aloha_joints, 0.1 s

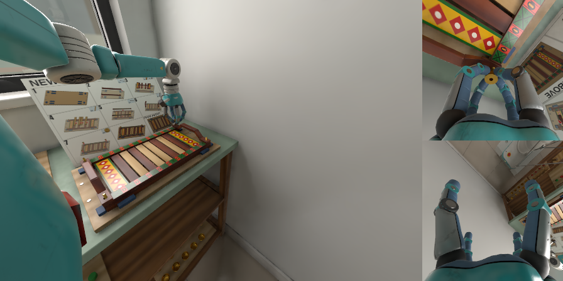R joints 93 30 -51 85 94 -113 -14, 444 -61 394, 0 0 -100, 0 100 0, 126, tips 0 -73 123, 72 0 123, 0 72 123, -72 0 123. L joints 37 59 -30 56 -113 84 158, 479 579 68, -1 0 -100, -96 28 1, 17, tips 0 12 121, 15 0 122, 0 -18 121, -15 0 122. Torso joints 534. Base. Head 42 32. Camera 143 59 331, 63 57 -53, 67 -74 0
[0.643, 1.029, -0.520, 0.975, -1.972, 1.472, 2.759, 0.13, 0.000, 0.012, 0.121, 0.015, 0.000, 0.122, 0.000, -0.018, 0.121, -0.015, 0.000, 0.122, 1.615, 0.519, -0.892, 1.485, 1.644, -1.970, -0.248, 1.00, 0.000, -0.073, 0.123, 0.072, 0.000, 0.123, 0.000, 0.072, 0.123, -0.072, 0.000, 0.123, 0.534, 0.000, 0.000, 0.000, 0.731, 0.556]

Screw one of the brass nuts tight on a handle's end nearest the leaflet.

[0.639, 1.030, -0.520, 0.978, -1.972, 1.470, 2.760, 0.02, 0.000, 0.001, 0.115, -0.004, -0.004, 0.112, 0.001, 0.002, 0.110, 0.004, -0.004, 0.112, 1.616, 0.518, -0.892, 1.483, 1.644, -1.969, -0.248, 1.00, 0.000, -0.073, 0.123, 0.072, 0.000, 0.123, 0.000, 0.072, 0.123, -0.072, 0.000, 0.123, 0.534, 0.000, 0.000, 0.000, 0.730, 0.556]
